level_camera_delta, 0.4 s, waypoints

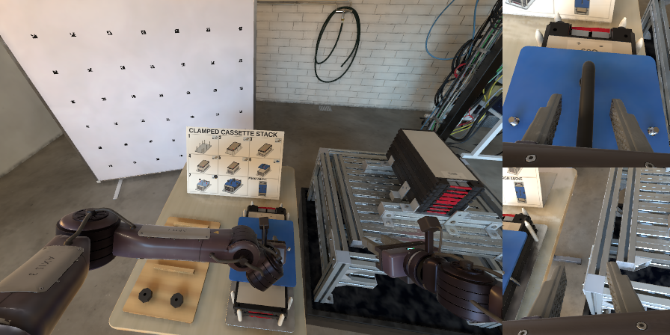R 315 504 279, -10 65 76, 99 0 13, 41. L 42 623 353, 7 68 73, 99 1 -10, 50. Base. Camera 721, 0 67 74, 100 0 0

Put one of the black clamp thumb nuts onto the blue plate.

R500500500500500500500 L479467488498507500500 B500500500
